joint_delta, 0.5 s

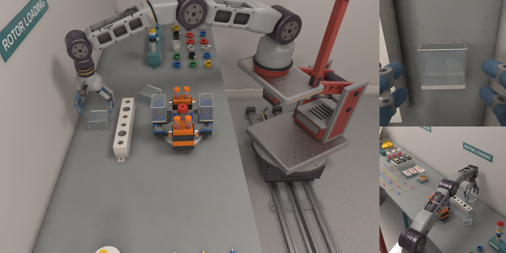R joints 5 67 38 0 75 20, 1071 -62 92, 0 0 -100, 91 -42 0, 89, tips 18 -52 147, 18 53 147, -18 53 146, -18 -53 146. Torso joints 376. Base. Camera 1157 858 785, -34 -65 -68, -89 46 0

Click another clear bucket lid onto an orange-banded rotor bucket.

R500516501500482500499t500501500i500500500m500499500r500501500 B500500500
